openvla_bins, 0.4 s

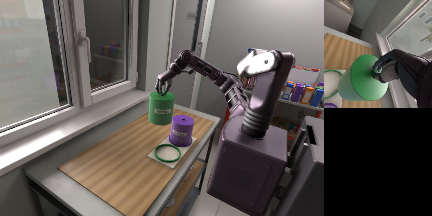R 4 -75 927, -16 90 41, -90 4 -43, 7, tips 13 29 104, 21 48 105, 5 49 106, -8 36 47, -18 35 43. Base. Camera 667, 9 -90 -43

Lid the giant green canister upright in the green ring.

151 169 110 131 86 107 0 128 128 128 128 128 128 128 128 128 128 128 128 128 128 128 128 128 128
